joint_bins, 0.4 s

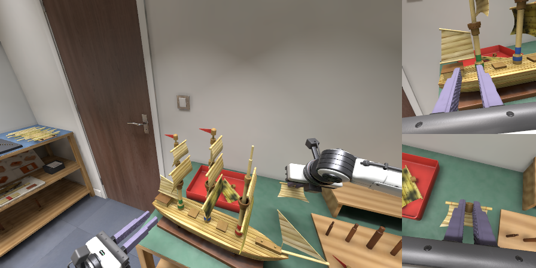R joints 85 74 -90 112 50 -70 -110, 556 -429 218, 59 -26 -77, -40 -92 0, 14. L joints 10 43 -38 103 -43 5 83, 545 106 146, 75 -66 -9, -66 -75 0, 30. Torso joints 389. Base. Camera 161 -14 624, 91 -14 -40, -15 -99 0

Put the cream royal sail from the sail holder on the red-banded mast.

128 129 128 129 128 128 128 0 127 128 128 129 128 128 128 59 128 97 129 114
